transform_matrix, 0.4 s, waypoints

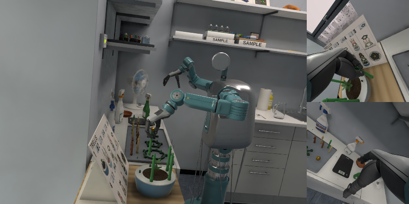R 411 -290 347, 0 0 -100, 100 0 0, 96, tips 15 -12 123, 21 106 124, 4 106 125. L 473 543 201, 3 -1 -100, -83 -55 -2, 3, tips 14 -37 125, 22 -56 125, 4 -54 123. Base. Camera 408 1713 607, 6 -98 -20, -99 -9 12
right matrix: 0.000 1.000 0.000 0.411 1.000 0.000 0.001 -0.290 0.001 0.000 -1.000 0.347; gripper: 0.096; thumb: 0.015 -0.012 0.123; index: 0.021 0.106 0.124; middle: 0.004 0.106 0.125
left matrix: 0.551 -0.834 0.026 0.473 -0.834 -0.552 -0.010 0.543 0.023 -0.017 -1.000 0.201; gripper: 0.003; thumb: 0.014 -0.037 0.125; index: 0.022 -0.056 0.125; middle: 0.004 -0.054 0.123
base: 0.000 0.000 0.000

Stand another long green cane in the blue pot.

left matrix: 0.604 -0.796 0.027 0.459 -0.796 -0.605 -0.012 0.610 0.025 -0.014 -1.000 0.196; gripper: 0.000; thumb: 0.014 -0.046 0.123; index: 0.021 -0.052 0.124; middle: 0.004 -0.049 0.121
